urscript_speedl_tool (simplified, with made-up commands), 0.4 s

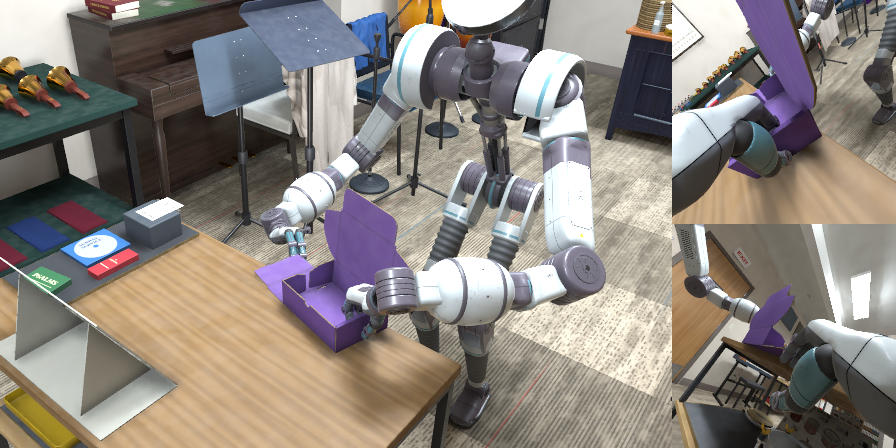R -83 1094 1554, 23 46 -86, 12 -89 -45, 58, tips 21 18 153, 30 97 154, 6 97 154. L 87 1012 1184, -4 100 7, 52 8 -85, 3, tips 22 -49 151, 30 -73 153, 6 -72 152. Base. Camera 1841, 1 52 85, 100 -2 0

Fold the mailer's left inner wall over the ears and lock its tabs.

right: speedl(in_tool([0.005, 0.135, -0.032, 0.20, 0.01, -0.01]), a=5)
right: rq_move(129)
right: set_thumb([0.000, 0.000, 0.000])
right: set_index([0.000, 0.000, 0.000])
right: set_middle([0.000, 0.000, 0.000])
left: speedl(in_tool([0.000, 0.000, 0.000, 0.00, 0.00, 0.00]), a=5)
left: rq_move(255)
left: set_thumb([0.000, 0.000, 0.000])
left: set_index([0.000, 0.000, 0.000])
left: set_middle([0.000, 0.000, 0.000])
set_base([0.000, 0.000, 0.000])
